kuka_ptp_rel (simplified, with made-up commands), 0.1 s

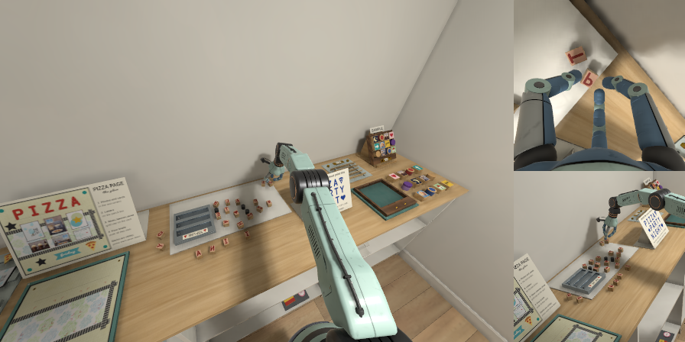R joints 18 71 34 11 54 54, 745 -210 60, 32 3 -95, 22 -97 4, 27, tips 0 -38 147, 12 7 146, -11 6 147. Torso joints 311. Base. Camera 50 177 736, 73 -30 -62, -38 -93 0

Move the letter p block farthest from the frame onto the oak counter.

PTP_REL {A1 -0.02, A2 0.62, A3 -0.08, A4 0.07, A5 -0.52, A6 -0.10}
